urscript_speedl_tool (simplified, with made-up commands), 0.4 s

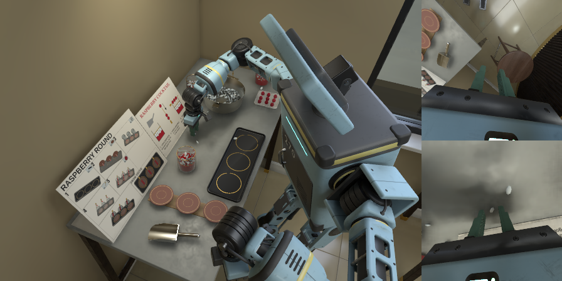R -66 1082 1058, 1 100 0, -40 1 -92, 30. L 54 787 294, 0 100 0, 21 0 -98, 27. Base. Camera 1970, 1 74 68, 100 -1 0

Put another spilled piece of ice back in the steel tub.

right: speedl(in_tool([0.000, 0.000, 0.014, 0.00, 0.00, 0.00]), a=5)
right: rq_move(186)
left: speedl(in_tool([0.000, 0.000, 0.000, 0.00, 0.00, 0.00]), a=5)
left: rq_move(192)
set_base([0.000, 0.000, 0.000])
